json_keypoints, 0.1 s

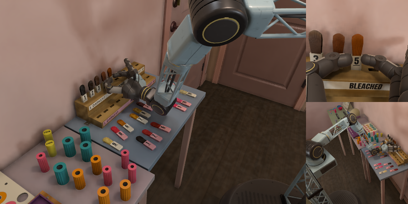R 912 -154 914, 92 -40 3, -40 -91 10, 15, tips 0 -21 158, 30 108 170, 0 18 162, -30 94 176. Camera 582 703 1464, 13 -79 -60, -98 -19 5
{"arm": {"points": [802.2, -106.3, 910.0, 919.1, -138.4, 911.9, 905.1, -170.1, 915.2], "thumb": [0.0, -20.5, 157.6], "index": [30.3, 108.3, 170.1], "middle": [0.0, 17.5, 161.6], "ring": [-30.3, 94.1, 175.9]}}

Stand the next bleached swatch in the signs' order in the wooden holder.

{"arm": {"points": [801.3, -107.3, 908.9, 915.4, -145.5, 911.5, 907.3, -164.2, 913.4], "thumb": [0.0, -17.0, 155.8], "index": [30.3, 108.5, 170.1], "middle": [0.0, 11.7, 158.9], "ring": [-30.3, 94.2, 175.8]}}
